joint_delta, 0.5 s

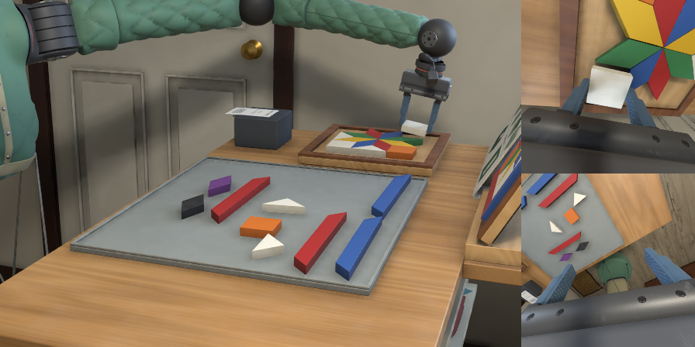R joints 120 30 -91 87 -65 105 -120, 774 -78 448, 0 0 -100, 0 -100 0, 110. L joints 106 68 -114 68 102 -92 -73, 771 774 63, -16 -5 -99, -93 -32 17, 56. Torso joints 528. Camera 1659 -901 508, -60 74 -29, 77 63 0

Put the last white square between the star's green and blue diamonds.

L487502503507499513504492
